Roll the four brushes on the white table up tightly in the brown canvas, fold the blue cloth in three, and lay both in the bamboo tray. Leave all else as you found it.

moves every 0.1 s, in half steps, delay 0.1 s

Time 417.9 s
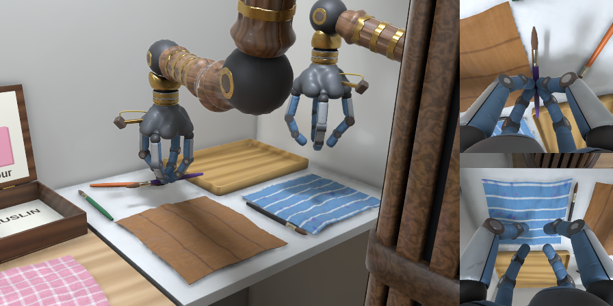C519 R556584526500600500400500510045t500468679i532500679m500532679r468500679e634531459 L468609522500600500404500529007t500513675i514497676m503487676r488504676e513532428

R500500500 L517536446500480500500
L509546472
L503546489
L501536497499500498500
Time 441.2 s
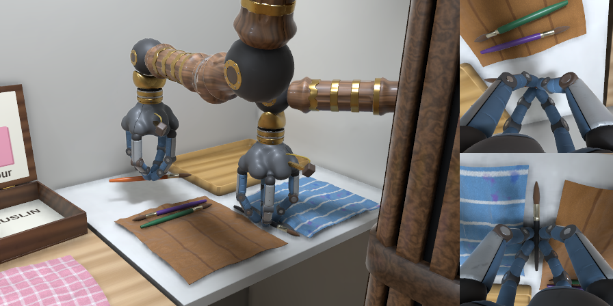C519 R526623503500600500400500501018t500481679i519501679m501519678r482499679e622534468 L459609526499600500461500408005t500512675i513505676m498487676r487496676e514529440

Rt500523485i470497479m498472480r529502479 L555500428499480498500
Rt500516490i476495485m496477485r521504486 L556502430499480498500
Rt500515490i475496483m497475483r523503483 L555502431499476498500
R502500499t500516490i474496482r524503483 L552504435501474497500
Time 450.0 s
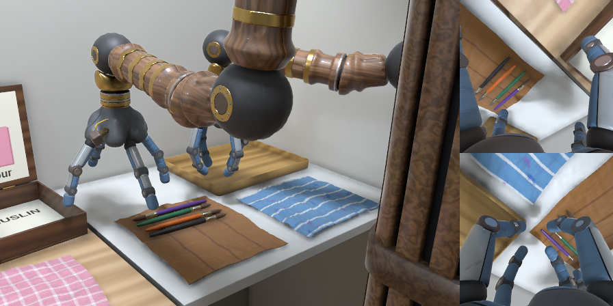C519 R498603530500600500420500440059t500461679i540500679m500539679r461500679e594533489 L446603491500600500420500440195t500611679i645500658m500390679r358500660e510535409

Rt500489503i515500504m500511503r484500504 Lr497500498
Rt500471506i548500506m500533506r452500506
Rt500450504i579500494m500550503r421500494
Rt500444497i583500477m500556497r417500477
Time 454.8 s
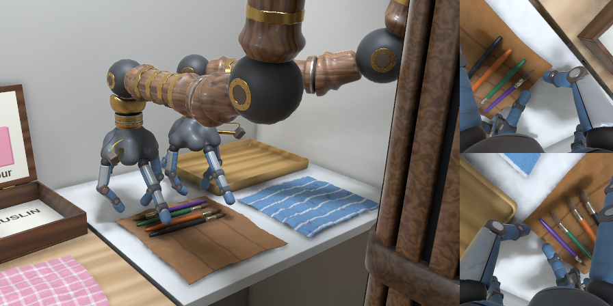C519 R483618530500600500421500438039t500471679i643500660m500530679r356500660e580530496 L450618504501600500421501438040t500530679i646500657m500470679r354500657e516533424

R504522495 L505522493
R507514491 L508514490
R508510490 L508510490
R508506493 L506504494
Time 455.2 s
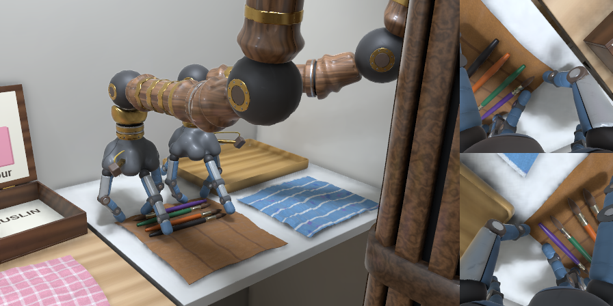C519 R483623529500600500422500438039t500471679i644500660m500529679r356500660e580530496 L450623503500600500422500438039t500530679i646500657m500470679r354500657e515533423

hold
Rt500499501
hold
Rt500501501i502500498m501498501r498500498 Lt500498500m501502500
Rt500504500m501496500 Lt500495500m500505500
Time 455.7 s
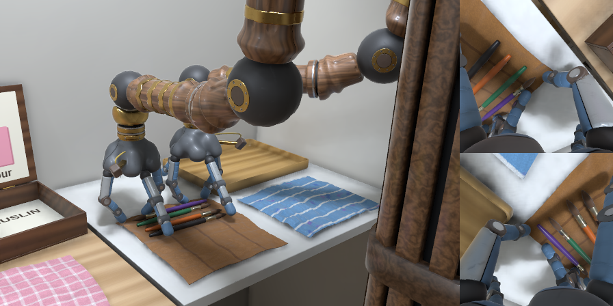C519 R484623529499600500422500438038t500471678i644500660m499529679r356500660e581530496 L451623502500600500422500438039t500529679i646500657m500471679r354500657e515533422

Rt500504500m501495500
Rt500505500m500494500 Lt500496500m500505500
Rt500504501m500499500 Lt500496500m500501500
Rt500504500 Lt500496500
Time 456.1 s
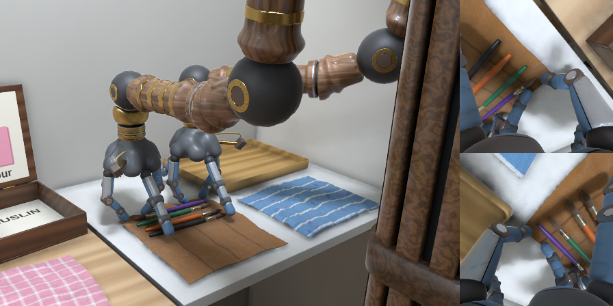C519 R483623529499600500422499438030t500477679i643500661m500526680r357500661e581530496 L451623503500600501422500438030t500524679i646500657m500474679r354500657e515533422

Rt500505500m500501499 Lt500496500
Rt500505500 Lt500496500
Rt500504500 Lt500496500
Rt500504500 Lt500496500
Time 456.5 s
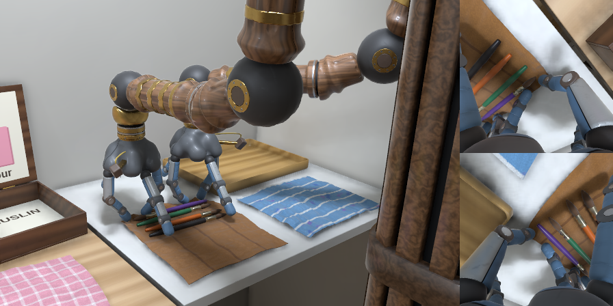C519 R484623529499600500422499438025t500484678i643500661m500528679r357500661e581530496 L451623503500600501422501438025t500518679i646500657m500473679r354500657e515533422

Rt500504500 Lt500496500
Rt500504500 Lt500496500
Rt500504500 Lt500496500
Rt500504500 Lt500496500
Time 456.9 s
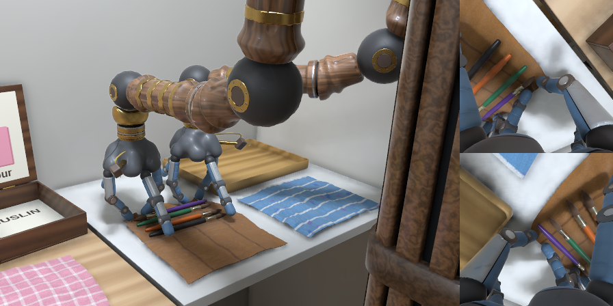C519 R484623529499600500422499438019t500489678i643500661m500528679r357500661e581530496 L451623503500600501422501438020t500513679i646500657m500473679r354500657e515534422

Rt500504501 L501502497498500501500t500496500
Rt500503501 Lt500495500
Rt500504501 Lt500495500
Rt500504501 Lt500495501
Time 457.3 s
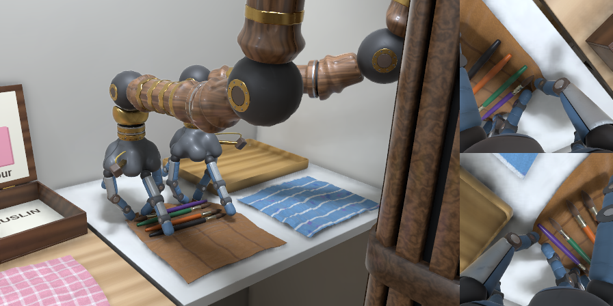C519 R484623529499600500422500438014t500495679i643500661m500528679r357500661e581530496 L451623503500600500422500438015t500507679i646500657m500473679r354500657e515533422

Rt500508495i502500499m500486494r499500499 Lt500495501
R502504499t500516487i498500502m500472485r502500502 Lt500491495i497500503m500515494r503500503
Rt500520483i494500505m500465479r506500505 Lt500484487i494500506m500529484r507500506
Rt500517486i492500506m500470481r508500506 Lt500479482i492500506m500536477r507500506
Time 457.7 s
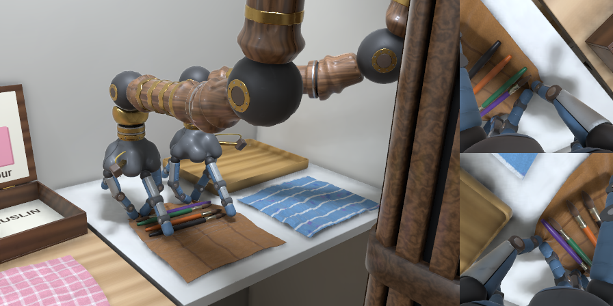C519 R484624529499600500422500438000t500502675i642500661m500521676r360500663e581530496 L451623502500600500422500438000t500499677i645500659m499479677r355500659e515533422

Rt500517487i492500506r508500506 Li492500506m501531479r508500506
Ri492500506r506500504 Lt500480485i492500506m501530480r508500506
Ri492500505r506500504 Li492500505r508500506
Rr506500504 Li492500505r508500505
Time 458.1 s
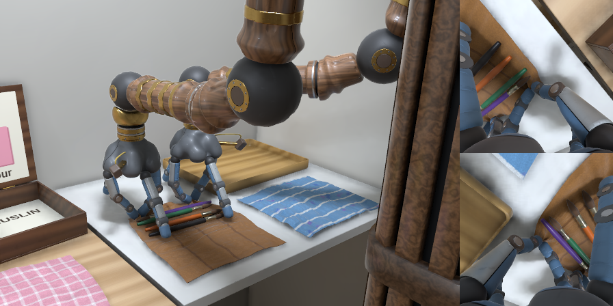C519 R484624529499600500422500438000t500502675i632500669m500520676r369500669e581530496 L451624502500600500422500438000t500499676i635500667m499481676r365500667e515533422

Rr506500503 Li492500505r508500505
R502496499i495500503r504500502 L502498499i492500505r507500504
R505484497i494500503r503500502 L504486495i491500505r507500504
R508472493r505500503 L508470490i491500504r506500503
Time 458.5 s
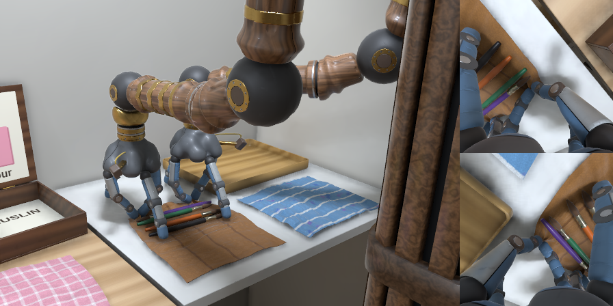C519 R484623529500600500422500438000t500502675i625500673m500520676r375500673e581530496 L451623502500600500422500438000t500499676i624500673m499481676r375500673e515533422

R512460486i496500502r504500502 L514458485i493500503r505500502
R517456478i496500502r501500500 L518454480r504500502
R522458471i496500502r501500500 L522460471r504500502
R526466466r502500501 L526466466r504500502
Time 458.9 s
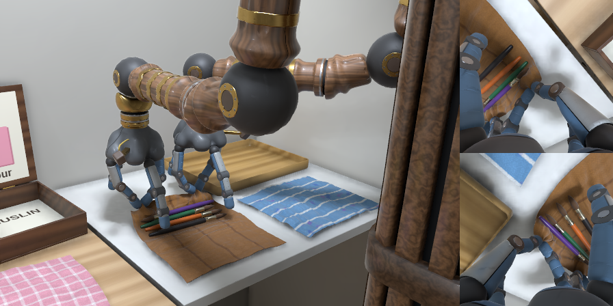C519 R487615525499600500422500438000t500502675i619500676m500520676r379500675e585531493 L454614499499600500422499438000t500499676i616500676m499481676r381500676e512534414

R531478461r504500501 L530476459r503500501
R533488457i498500500r503500501 L533486457e461496430
R535498456r503500501 L535500456e461492433
R535510456r502500501 L534510459
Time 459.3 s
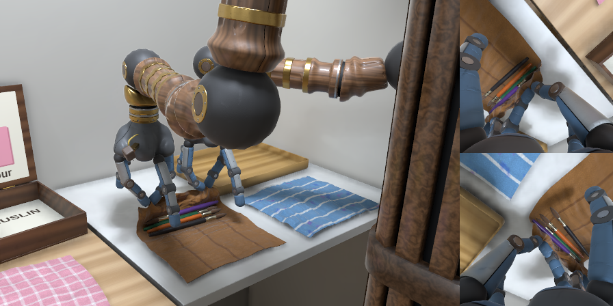C519 R493610517499600500422500438000t500502675i616500677m500520676r383500676e593533488 L460610490499600500422499438000t500499676i616500677m499481676r385500677e505534397

R531522461 L531522461
R527530468 L528530465
R521534476 L521532476
R512530486 L512530486
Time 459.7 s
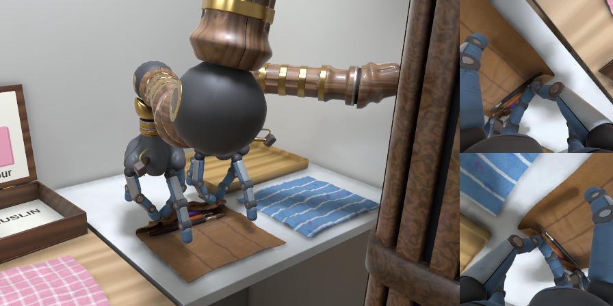C519 R499616509500600500422500438000t500502675i615500677m500520676r384500677e600535483 L466616483499600500422499438000t500499676i616500677m499481676r385500677e499532385

R509518495 L506518494
L503504498
hold
R502498499
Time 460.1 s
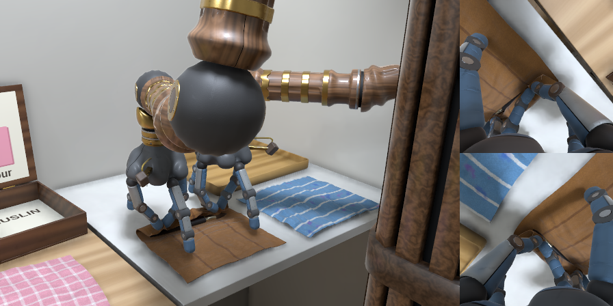C519 R500619508500600500422500438000t500502675i615500677m500520676r384500677e601535483 L467619482500600500422500438000t500499676i616500677m499481676r385500677e499532384

Rm500472482 Lt500481486r499500500
Rt500506494i508500496m500480488r492500496 Lt500492492i507500497m501521487r492500496
Rt500484503i517500491m500496498r483500491 Lt500513500i517500491m501504497r483500491
Rt500470506i522500487m500508503r473500483 Lt500524502i522500487m501490502r478500486
Rt500470505i517500489m500513504r478500484 Lt500527503i516500489m500486504r480500486
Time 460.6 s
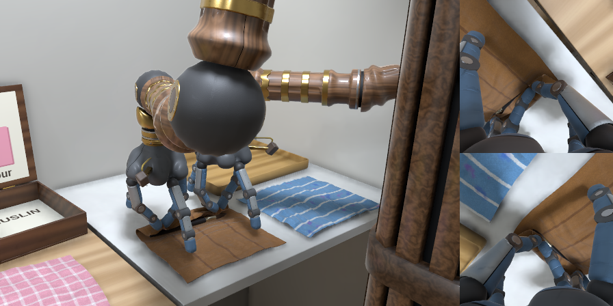C519 R500619508500600500422500438000t500498675i623500673m500518675r376500673e601535483 L467619482500600500422500438000t500503675i624500673m500484675r377500673e499532384

Rt500483501i513500491m500512504 Lt500519503i514500489r485500489
Rt500495499i509500493 Lt500508501
Rr497500497 Lm500498501
Ri502500498r497500497
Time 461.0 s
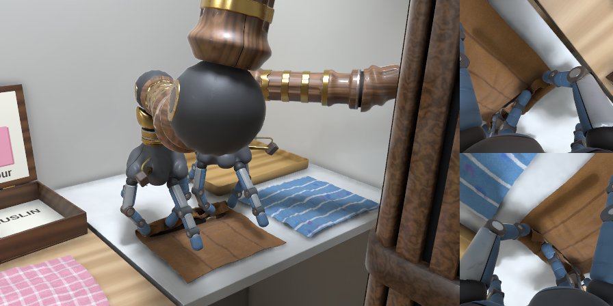C519 R500619508500600500422500438040t500470679i644500659m500529679r359500662e601535483 L467619482500600500422500438040t500530679i644500659m500471678r355500658e499532384

Ri504500497r497500497
R502496499r497500497 L502496499
R502482499i502500498r497500498 L502482499
R505466497 L505466497
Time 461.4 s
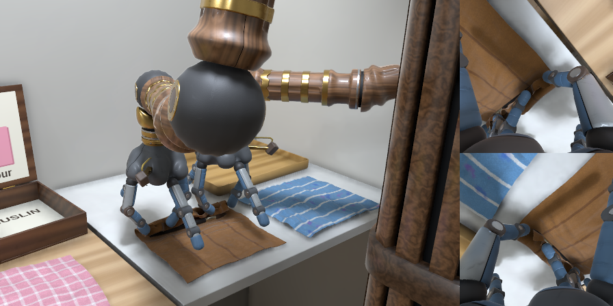C519 R500619508500600500422500438040t500470679i645500658m500530679r362500664e601535483 L467619482500600500422500438041t500530679i645500658m500470679r354500658e499532384

R518456483r495500496 L517454481
R532454463r495500495 L531454461
R546472440r496500496 L547472442
R559494426r496500496 L559492426e474470420
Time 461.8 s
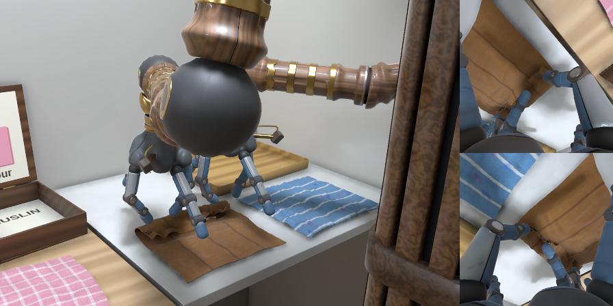C519 R504610504499600500422500438040t500470679i646500657m500530679r357500660e606535480 L470610478499600500422500438041t500530679i645500658m500470679r354500658e497530377

R564504419r497500497 L564504419
R565506420 L565506420
R560506425 L560506425
R556506430r497500497 L557506432
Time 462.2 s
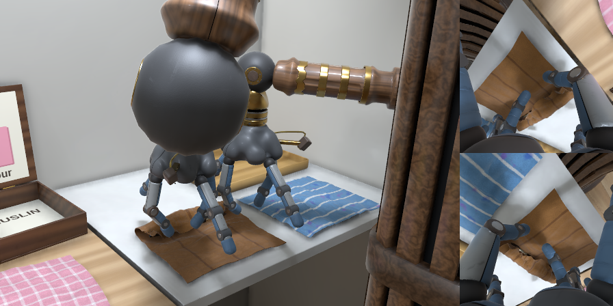C519 R516610488499600501422500438040t500470679i646500657m500530679r359500662e620534472 L483610461499600500422499438041t500530679i645500658m500470679r354500658e493523359

R543504447r497500497 L545504446
R532504463r497500497 L532502463
R516502484r497500497 L516500484
R507500496r497500497 L506500494
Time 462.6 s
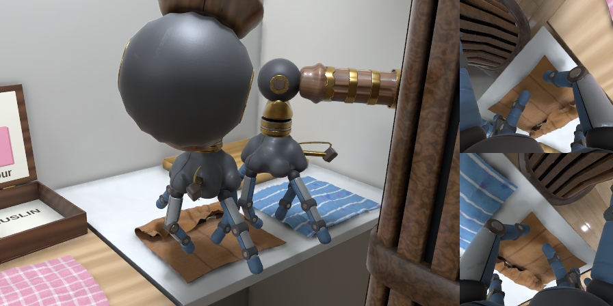C519 R526611476499600501422500438040t500470679i646500657m500530679r361500664e630533467 L493611449499600501422500438041t500530679i645500658m500470679r354500658e493517348

hold
Rr495500496
Rr494500495
Rr494500495
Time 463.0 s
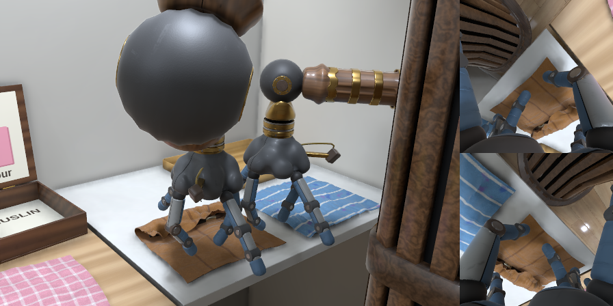C519 R526611475500600500422500438040t500470679i646500657m500530679r363500665e630532467 L493611449500600500422500438041t500530679i645500658m500470679r354500658e493517348

R500506500r495500496 L501506502
R497518502r495500496 L495518503500502500500
R495530503500502500500r495500496 L493530504
R495538503 L491536505500502500500e494506513
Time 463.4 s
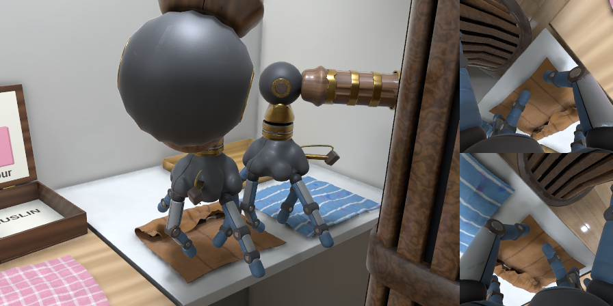C519 R526613475500600500422500438040t500470679i646500657m500530679r357500660e629533467 L493613449500600500421500438041t500530679i645500658m500470679r354500658e493517348

R497536502500502500500 L493536504
R498530501 L498530501
R502524499 L503524501
R502520499 L503520501
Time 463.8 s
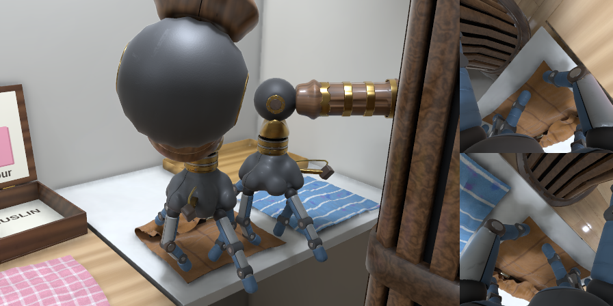C519 R525621476500600500421500439040t500470679i646500657m500530679r354500658e627533468 L491621450500600500421500439041t500530679i645500658m500470679r354500658e492519351

R502514499 L502514499
hold
hold
R504504500t500502501m500498501 Lt500498500m500503500
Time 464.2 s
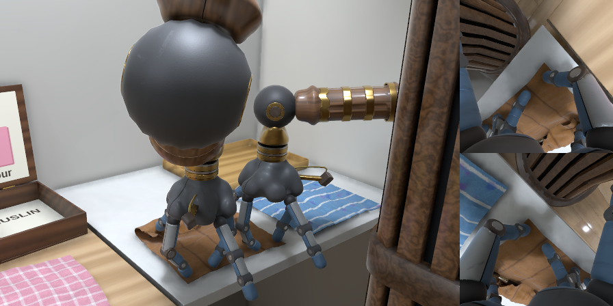C519 R524623476500600501421500439039t500470678i646500657m500529678r354500658e626533469 L491623450500600500421500439040t500530678i645500658m500470679r354500658e492519352

Rt500504501m500496501 L502502499t500496500m500505500
Rt500504500
Rt500505500m500494500 Lt500496501m500505500
Rt500505500m500500499 Lt500496501m501500500
Rt500505500 Lt500496501
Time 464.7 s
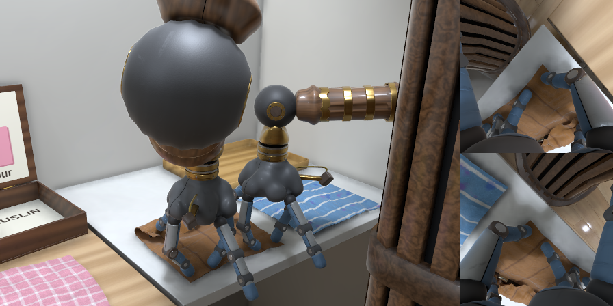C519 R524623475499600500421500439032t500475679i646500657m500527679r354500658e627533468 L491623450500600500421500439032t500525678i645500658m500473679r354500658e493519352

Rt500505500 Lt500495500m500500499
Rt500504500 Lt500495500
Rt500504500m500501500 Lt500495500m500501500
Rt500504501 Lt500496500
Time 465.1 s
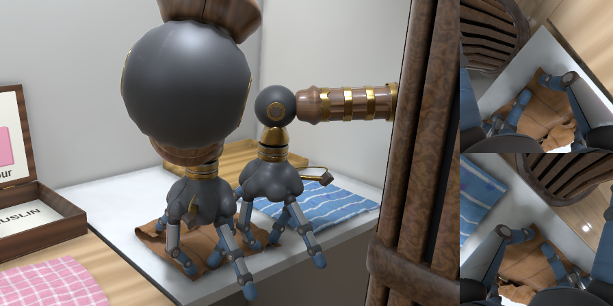C519 R525623476500600500421500439026t500483678i646500657m500528678r354500658e627533468 L491623450500600500421500439027t500518679i645500658m500472679r354500658e493519352

Rt500503501 Lt500496500
Rt500503501 Lt500496500
Rt500504501 Lt500496500
Rt500504500m500501500 Lt500496500
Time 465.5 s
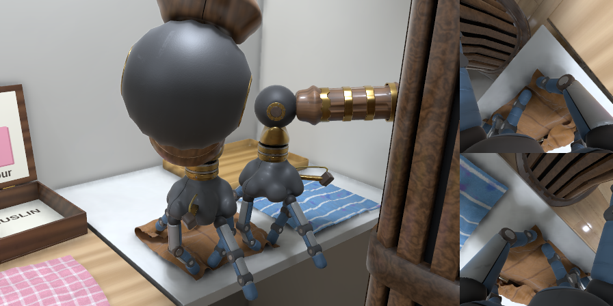C519 R525623476500600500421500439021t500489678i646500657m500529678r354500658e627533468 L491623450500600500421500439020t500512678i645500658m500472679r354500658e493519352

Rt500504500 Lt500496501
Rt500504501 Lt500496501
Rt500504502m500501501 Lt500496500
Rt500503502 Lt500495501
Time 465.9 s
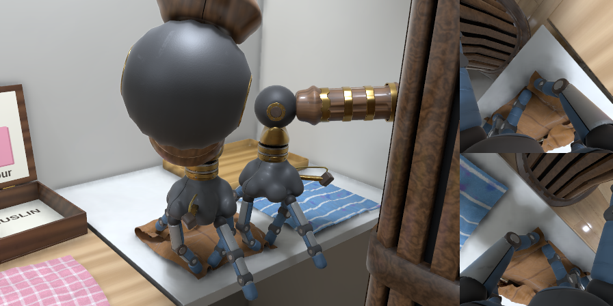C519 R525623476500600500421500439014t500496678i646500657m500530678r354500658e627533468 L491623450500600500421500439015t500506679i645500658m500472679r354500658e493519352

Rt500507494i496500503m500486494r503500503 Lt500491495i498500502m500514493r502500502
Rt500516487i493500506m500472486r507500506 Lt500484488i493500506m500528485r506500505
Rt500520483i492500506m500466480r507500506 Lt500479482i492500506m500534478r508500507
Rt500517486i492500506m500471482r508500506 Lt500481485i492500506m501530481r508500506
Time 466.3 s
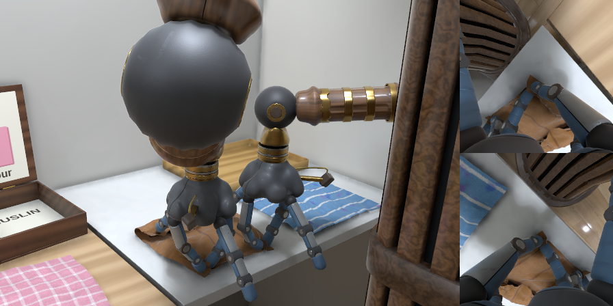C519 R525624476500600500421500439000t500503675i643500660m500523676r357500660e627533468 L491624450500600500421500439000t500499676i643500660m499479676r356500660e493519352

Ri492500506r508500506 Li492500506r508500506
Ri492500505r508500506 Li492500505r508500506
Ri492500505r508500505 Li492500505r508500505
Ri492500505r508500505 Li492500505r508500505
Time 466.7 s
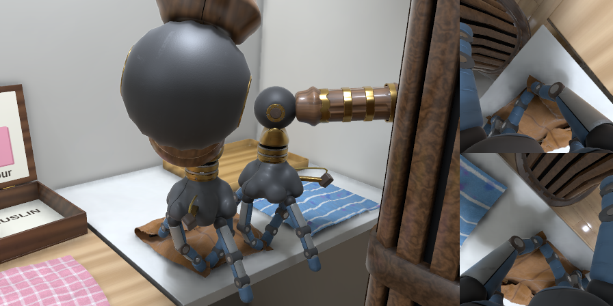C519 R524624476500600500421500439000t500503675i633500668m500522676r367500668e627533468 L491624450500600500421500439000t500499676i633500668m500480675r366500668e493519352

Ri492500505r507500504 Li492500505
R502490503i491500505r507500504 L499490498i491500505r507500504
R500474504i491500504r506500503 L497474502i492500504
R496454509i493500503r505500502 L492454507i494500503
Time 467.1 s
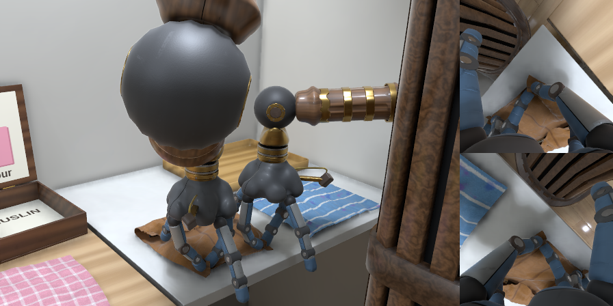C519 R524623476500600500421500439000t500503675i622500674m500522676r376500673e627533468 L491623450500600500421500439000t500499676i622500674m500480675r375500673e493519352

R495436515r504500502 L491434512i496500502r503500501
R487426521r504500502 L486424520
R482424529r504500502 L478424527r503500501
R476430537r503500501 L472428535r504500501e492512526
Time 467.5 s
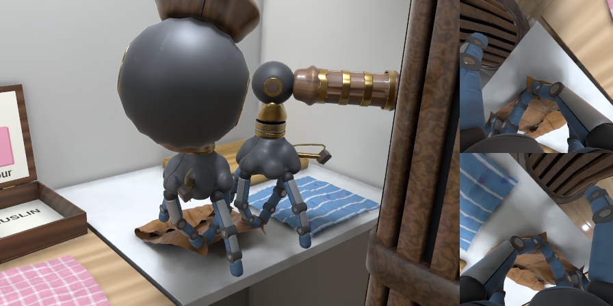C519 R522610479499600500421500439000t500503675i616500677m500522676r382500676e626533469 L489610453500600500421500439000t500499676i616500677m500480675r380500675e492519351

R471436545 L469434542e492516537
R466444552 L464444549r502500501
R462452557 L461452555
R459462561 L456462560
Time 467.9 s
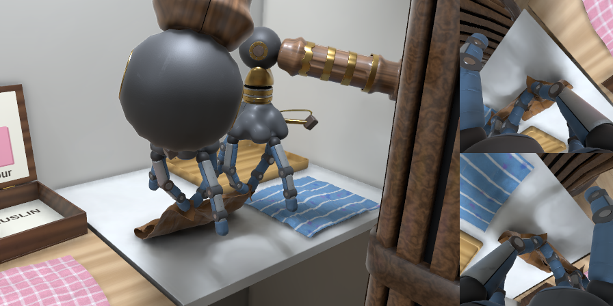C519 R515596488499600500421500439000t500503675i616500677m500522676r385500677e618534472 L482596462500600500421501439000t500499676i616500677m500480675r384500677e491522358

R455472566 L454472564
R453484567 L452482565
R453496567 L451494566
R453508567 L452508565
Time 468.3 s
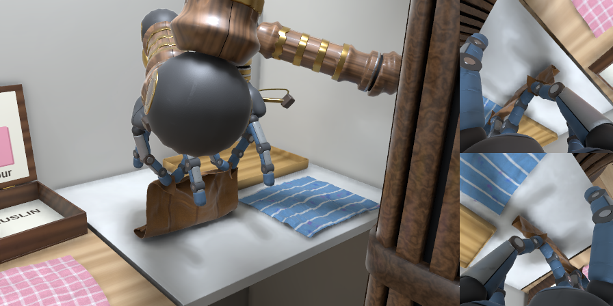C519 R505590501500600500421500439000t500503675i616500677m500522676r385500677e606535480 L471590476501600500421501439000t500499676i616500677m500480675r384500677e495529375

R453520567 L453520562e528520588
R457532562 L455530559
R462542557 L461540555
R468546549 L466544545
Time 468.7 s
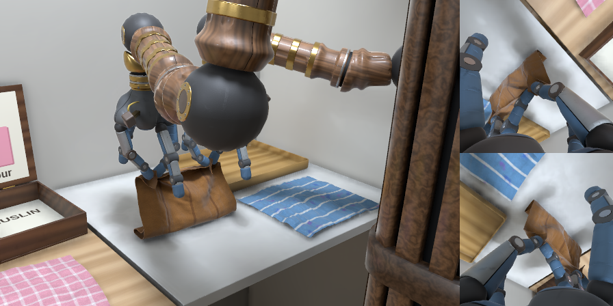C519 R494594515500600500421500439000t500503675i616500677m500522676r385500677e594534487 L461594490502600500421501439000t500499676i616500677m500480675r384500677e502534395

R476546537 L474544534
R484544528 L480544526
R489546520 L483544519
R490546518 L488544514
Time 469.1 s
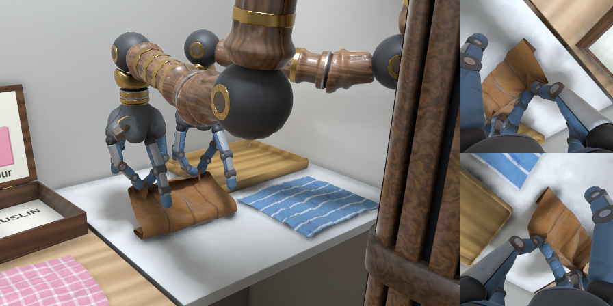C519 R488604524500600500421500439000t500503675i616500677m500522676r385500677e587532492 L455604498502600500421501439000t500499676i616500677m500480675r384500677e511535411

R490548515 L489544513
R494546513 L491542512
R494540510 L492538510
R497528506 L494528506
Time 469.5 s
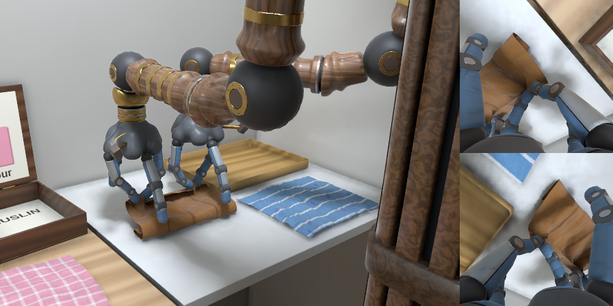C519 R485614527500600500421500439000t500503675i616500677m500522676r385500677e583531494 L452614501501600500421501439000t500499676i616500677m500480675r384500677e515534419

R501514502
R504504500
hold
hold
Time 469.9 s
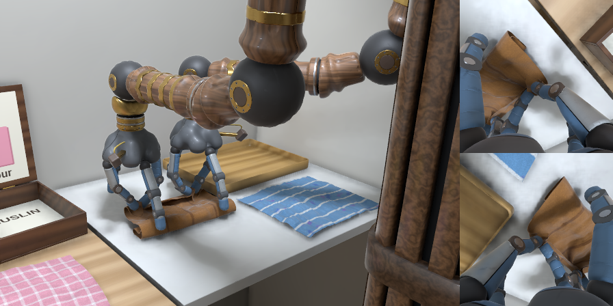C519 R484618528500600500421500439000t500503675i616500677m500522676r385500677e582531495 L451618502500600500421500439000t500499676i616500677m500480675r384500677e516534422

Rt500513490i503500499m500475485r497500499 Lt500485488i502500499m500526484r497500499
R503500501t500495498i513500493m500487493r485500492 Lt500504497i514500492m500512493r485500492
Rt500476503i525500485m500502501r479500488 Lt500522502i521500488m500496501r479500488
Rt500468507i520500487m500509504r479500487 Lt500525504i521500487m501489504r480500487
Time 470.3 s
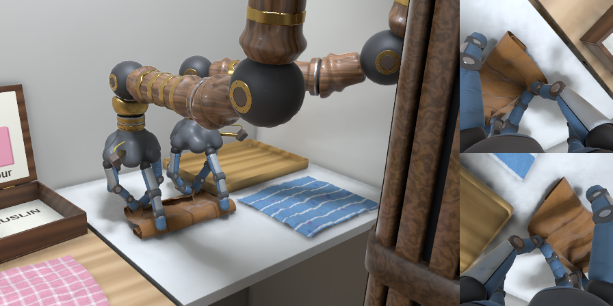C519 R484618528500600500421500439000t500502674i620500675m500521675r380500675e582531495 L451618502500600500421500439000t500501675i620500675m499481675r379500675e516534422

Rt500479503i515500489m500512505r483500487 Lt500522503i517500487m501486506r484500488
Rt500488501i509500493r490500491 Lt500512501m500492503r489500491
Rt500496500m500502501 Li506500495m500497501
Rr497500497
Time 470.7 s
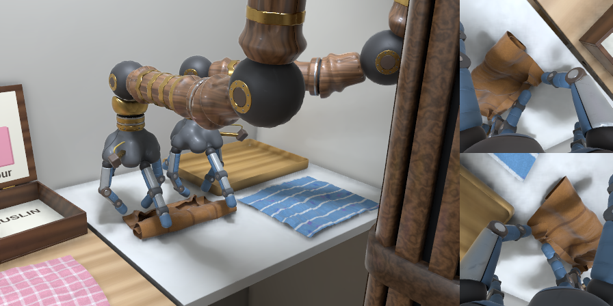C519 R485618528500600500421500439037t500473678i644500659m500529679r359500662e582531495 L451618502500600500421500439037t500528678i643500660m500471679r357500660e516534422

Rr497500497
Rr497500497
R502490499r494500494 L503490498
R502476499 L503476498
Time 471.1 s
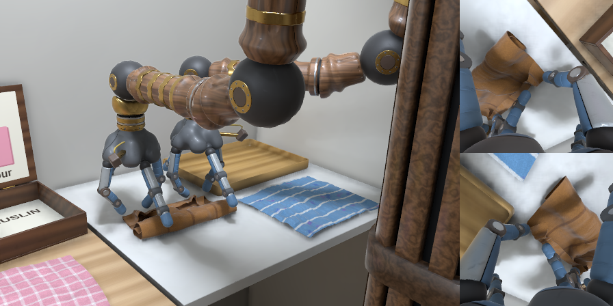C519 R485618528500600500421500439040t500470679i646500657m500530679r361500664e582531495 L451618502500600500421500439040t500530678i646500657m500470679r354500658e516534422

R505460497 L504460495
R514446492 L510444489
R527444482 L520442479
R541456471 L534456464
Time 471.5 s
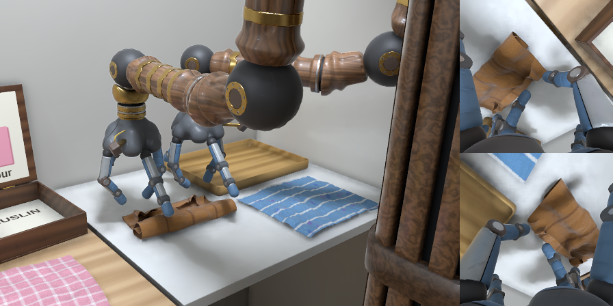C519 R486610528500600500421500439040t500470679i646500658m500530679r360500663e585531494 L452610501500600500421500439040t500530678i646500657m500470679r354500657e514534417

R557470462499498498500 L544470453
R567480456 L554480443499498498500e448494399
R574488452500498500500 L562486436501496497500e453488400
R576492451500498500500 L562490436e462484407
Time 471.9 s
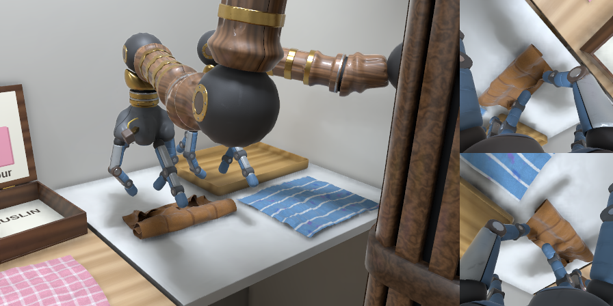C519 R497602520500600500421500438040t500470679i646500658m500530679r360500663e596534487 L461602492499600500421499438040t500530678i646500657m500470679r354500657e503534397

R571492456499498498500 L560492440e471482422
R554494466499498498500 L547494454e482484446
R538498478 L531496470498498497500e490490467
R519500489 L517498485
